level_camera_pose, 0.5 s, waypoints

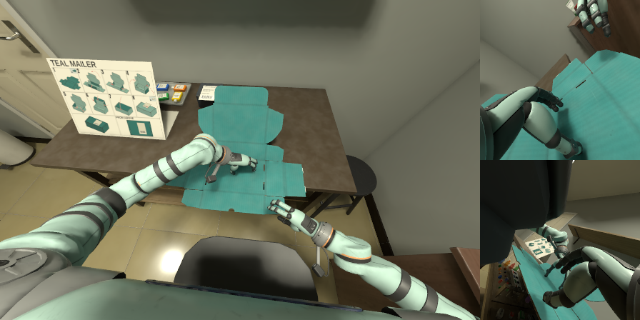R 104 502 130, -60 67 44, -52 -74 43, 44, tips 12 11 104, 19 67 106, 3 68 105. L 10 532 295, 16 99 6, -97 16 -18, 64, tips 11 3 103, 18 -73 106, 3 -73 106. Base. Head 6 50. Camera 558, -1 84 54, 100 1 0
R526626282440567544448426543044t500500500i500500500m500500500 L503633324516599506403516482064t500500500i500500500m500500500 B500500500 E500500

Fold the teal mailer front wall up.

R512639280444560557458420544045t501500501i499500499 L500638326503600501401504489055t501491501
